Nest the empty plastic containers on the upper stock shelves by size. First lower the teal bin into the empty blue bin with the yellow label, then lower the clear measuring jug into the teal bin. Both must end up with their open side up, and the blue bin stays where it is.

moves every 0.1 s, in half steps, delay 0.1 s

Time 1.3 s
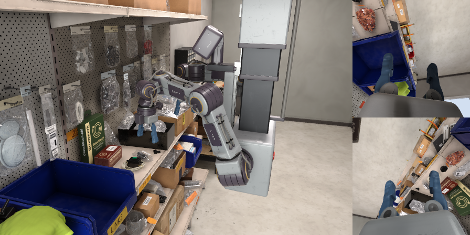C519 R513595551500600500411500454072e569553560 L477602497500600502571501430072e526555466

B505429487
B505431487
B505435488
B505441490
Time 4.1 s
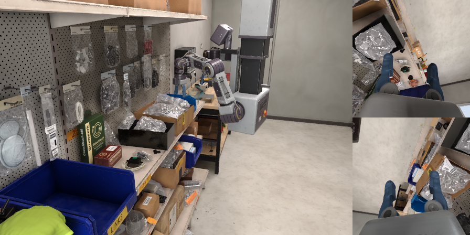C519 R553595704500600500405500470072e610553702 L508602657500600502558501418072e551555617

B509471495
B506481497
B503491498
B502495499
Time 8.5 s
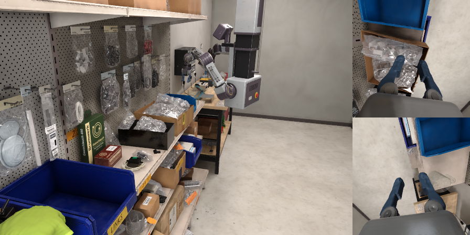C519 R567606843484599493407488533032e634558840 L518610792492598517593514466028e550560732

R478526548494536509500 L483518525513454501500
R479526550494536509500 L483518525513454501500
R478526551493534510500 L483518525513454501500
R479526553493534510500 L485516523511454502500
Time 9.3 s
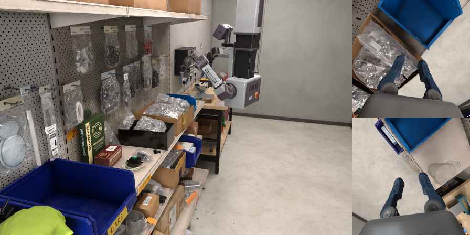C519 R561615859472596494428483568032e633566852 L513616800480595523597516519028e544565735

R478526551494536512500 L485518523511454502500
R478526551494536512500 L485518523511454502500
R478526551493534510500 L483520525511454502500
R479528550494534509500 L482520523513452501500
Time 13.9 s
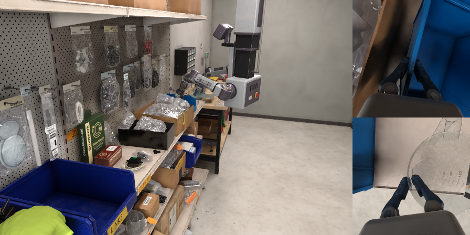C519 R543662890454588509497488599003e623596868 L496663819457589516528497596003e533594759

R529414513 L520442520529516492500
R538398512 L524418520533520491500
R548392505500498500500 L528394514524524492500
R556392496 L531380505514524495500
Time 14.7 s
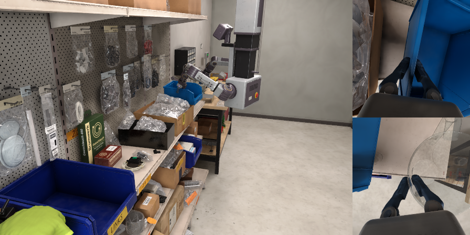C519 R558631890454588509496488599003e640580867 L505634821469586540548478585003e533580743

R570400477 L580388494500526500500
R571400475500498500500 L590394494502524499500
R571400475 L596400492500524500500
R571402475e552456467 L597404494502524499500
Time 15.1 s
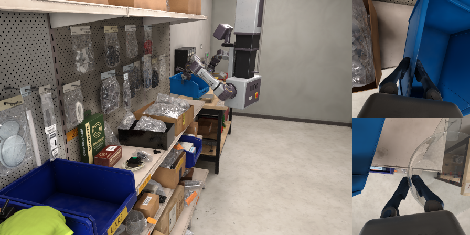C519 R569615886454588509496488599003e649574864 L518616820475586544560478577003e539571740

R564410478e547454459 L592412495500524500500
R555422480e539456459 L585422495500520500500
R543438484 L566440496499516498500e540466491
R532456489 L548456497500512497500e531474492
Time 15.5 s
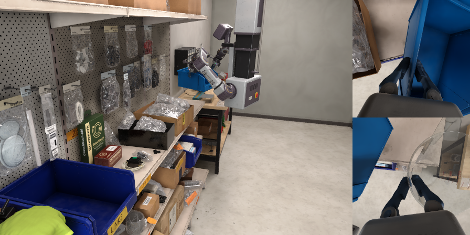C519 R579601883453588508495488599003e656567858 L532602819480586547569478569003e545565738

R518474494 L529474499
hold
hold
hold
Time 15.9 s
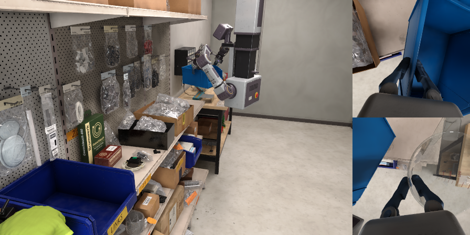C519 R582597882454588508495488599003e657566856 L537598818483586547572478566003e548563737

hold
B499502500
B497508501
B495517503
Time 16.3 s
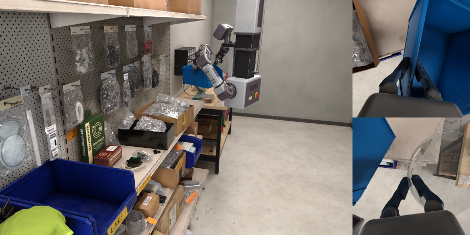C519 R582597881454588508495488599003e657566855 L537598817483586548572477566003e548563736

B492526505
B490535506
B487543507
B485550508
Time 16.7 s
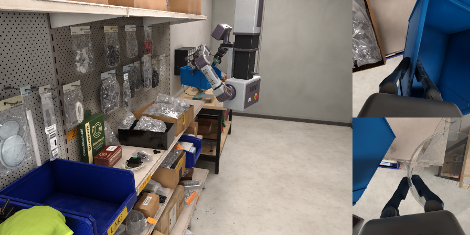C519 R575597867454588508493488599003e650566842 L531598803482586547571478567003e543563721

B482555509
B481560509
B480565510
B479568511
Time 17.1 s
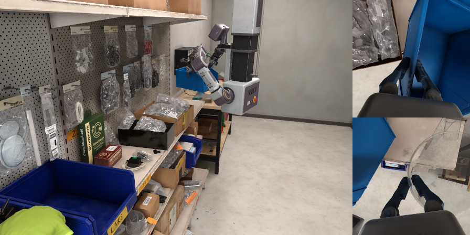C519 R563597841453588506491488599003e639566819 L521598776481586547569478569003e536563695

B478569512
B478569511
B479569511
B479567511
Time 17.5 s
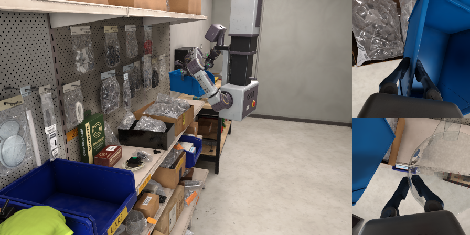C519 R550597810453588505488488598003e627566790 L510598743480586546566478571003e528563663

B480563511
B481559509
R501498502 B483554508
B485548508
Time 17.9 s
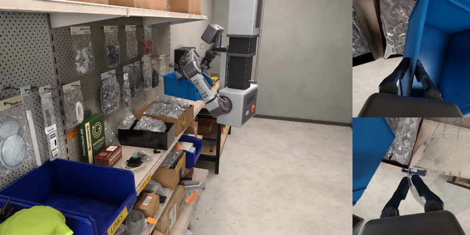C519 R540597783453588503485488598003e618566765 L502598715478586545564478573003e522563635

B488540507
B490532505
B493524504
B495515503
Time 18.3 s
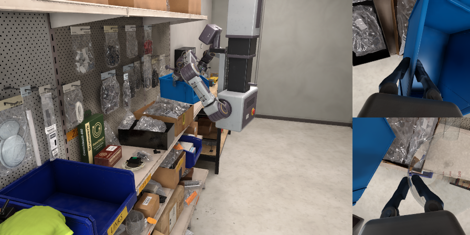C519 R535597767453588503483488598003e612566751 L498598699478586545563478574003e519563620

B498507501
B499506501
B498512502
B496522504
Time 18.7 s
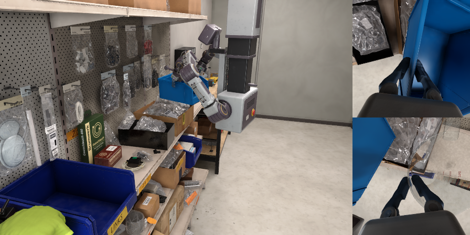C519 R533597764453588502483488598003e611566748 L497598695477586545563478575003e518563616

B494532506
B493541507
B491548508
B490555509
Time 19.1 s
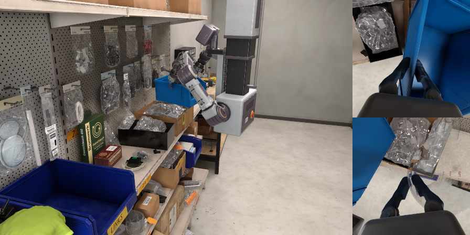C519 R526597748453588502481488597003e604566733 L490598678477586545561478576003e513563599

B488561511
B488565512
B487568512
B487570512
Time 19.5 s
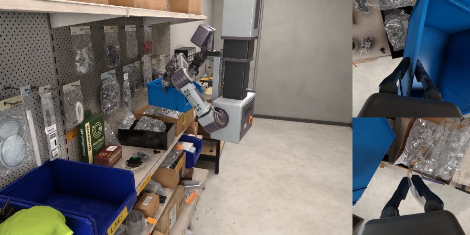C519 R514597720453588500478488597003e592566708 L481598649475586544559478578003e506563571

B486571513
B486571513
B487569513
B488566512
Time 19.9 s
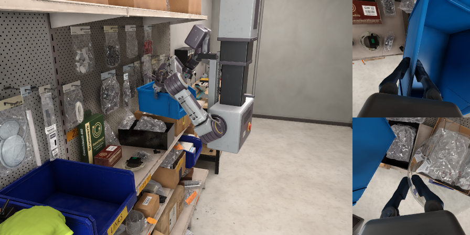C519 R502597688453588498474488596003e580566679 L471598616474586543556478580003e499563539

B488562511
B489557510
B491550509
B492543507
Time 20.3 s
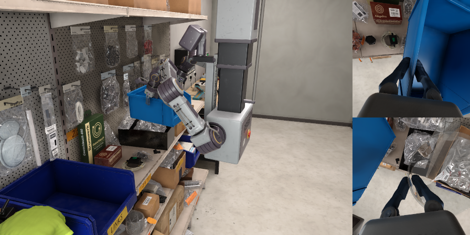C519 R492597662453588497471488595003e571566656 L464598589472586542553478582003e495563513

B494535506
B495526505
B497516503
B499508501
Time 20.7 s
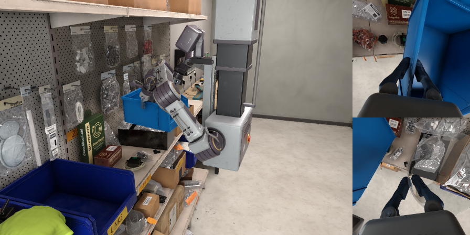C519 R488597649453588496470488595003e567566644 L461598576472586542552478582003e493563501

B500505501
B499511502
B499521503
B498531504
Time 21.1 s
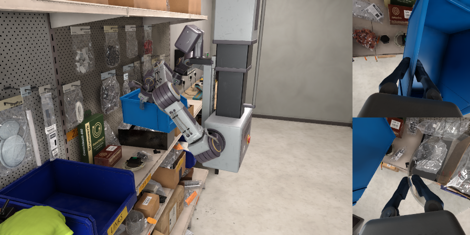C519 R486597643453588496469488594003e565566640 L459598570471586541552478583003e491563496

B498540506
B497548507
B497554508
B497560509
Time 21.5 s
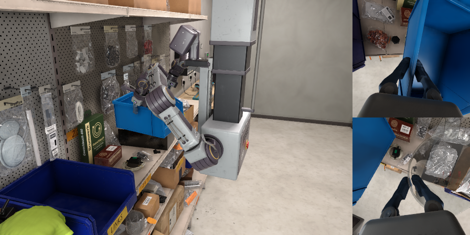C519 R478597625453588495467488594003e557566622 L453598552471586541550478584003e486563477

B497565510
B496569511
B496571511
B496572511
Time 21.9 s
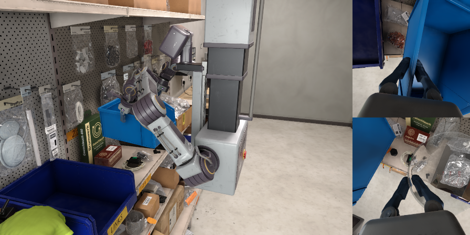C519 R465597592453588493464488593003e546566595 L442598518469586540547478585003e479563448

B496573511
B496572511
B496569510
B496565510
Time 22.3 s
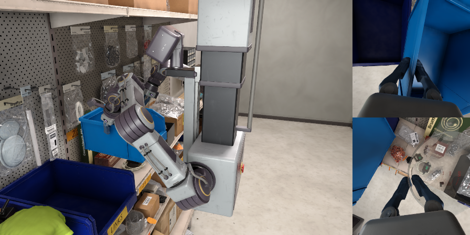C519 R455597565454588492462488592003e535566566 L434598490468586539545478586003e472563417

B496560509
B497555508
B498548507
B498540506
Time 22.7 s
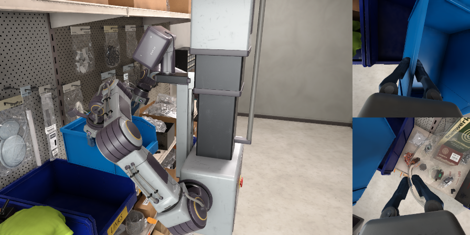C519 R447597540454588491460488591003e526566543 L428598464467586538543478588003e468563393

B498532505
B499523504
B500514502
hold
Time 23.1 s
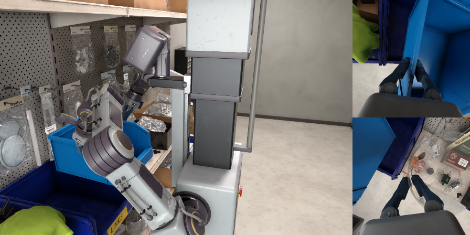C519 R444597528454588490459488590003e523566533 L426598453467586538542478588003e466563381

hold
hold
hold
hold
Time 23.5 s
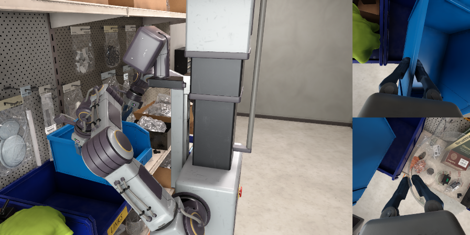C519 R444597529454588490459488590003e523566533 L426598453467586538542478588003e466563382

L494508505
L483520510500498500500
L464542519497496500500
L448560528496494501500
L436580534496494501500
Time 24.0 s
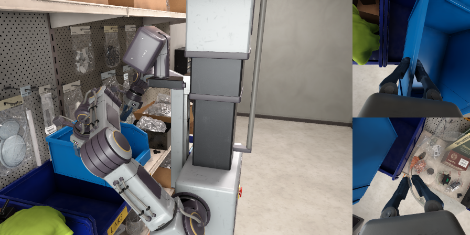C519 R444597529454588491459488590003e523566533 L422602455466587537541478589003e464565385

L428590537494492502500
L425598537494492502500
L426600534494492502500
L429602532494492502500
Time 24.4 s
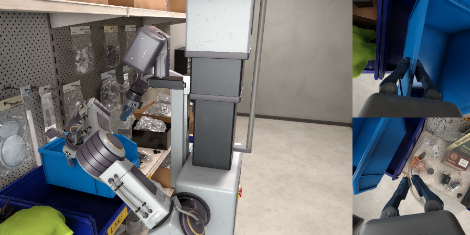C519 R444597529454588491459488590003e523566533 L411616461465588532537482591003e458571395

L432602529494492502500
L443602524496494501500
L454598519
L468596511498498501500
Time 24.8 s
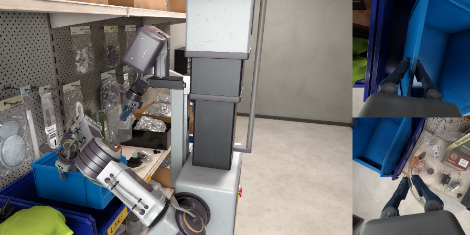C519 R444597529454588491459488590003e523566533 L401633466463589527533485593003e453581404

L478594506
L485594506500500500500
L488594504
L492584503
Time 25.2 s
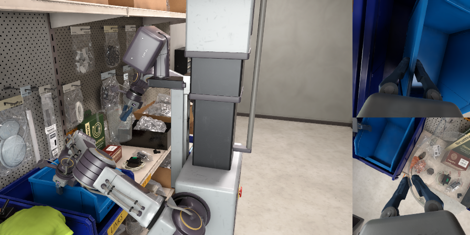C519 R444597529454588491459488590003e523566533 L397648467463589526533486593003e449589406

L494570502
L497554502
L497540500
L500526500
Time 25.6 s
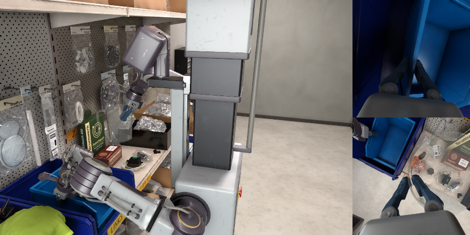C519 R444597529454588491459488590003e523566533 L396660467463589526533486593003e447594406

L500518500500500500522
hold
hold
hold
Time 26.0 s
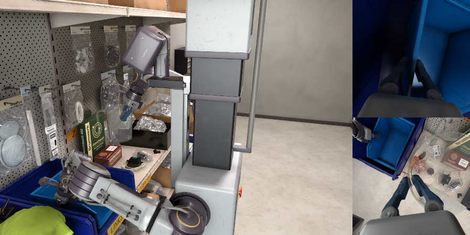C519 R444597529454588491459488590003e523566533 L396662467463589527533486593016e447596406

hold
hold
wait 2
L502488499
R499500498 L506472498
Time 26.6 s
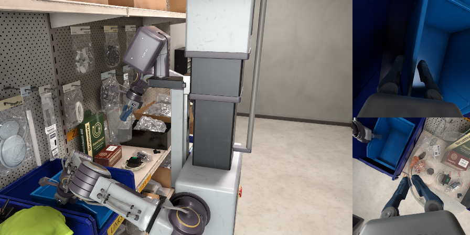C519 R444597529454588491459488590003e523566533 L396662467463589526533486593028e447595406

R493500488 L510446497
R486504473 L515422497
R472508448 L520398490
R459512426501502502500 L524382485
